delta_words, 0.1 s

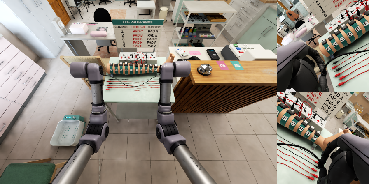R 194 518 409, 1 100 -2, 8 2 100, 0, tips 15 35 108, 22 56 110, 5 45 63, -12 43 56, -28 40 51. L -263 520 410, -1 100 0, 7 0 -100, 0, tips 15 -35 108, 22 -56 109, 5 -45 63, -12 -43 56, -28 -40 51. Base. Head 0 60. Camera 1579, 0 87 50, 100 0 0

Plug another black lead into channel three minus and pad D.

R left 19 up 38 near 11 tipnear 1 ccw 1 tipleft 8 open 1t502509496i499492494m500500500r500499500l500500500 L left 2 up 38 near 11 tipnear 2 cw 1 tipright 8 open 1t502492497i499508496m500500500r500500500l500501501 B500500500 E501500
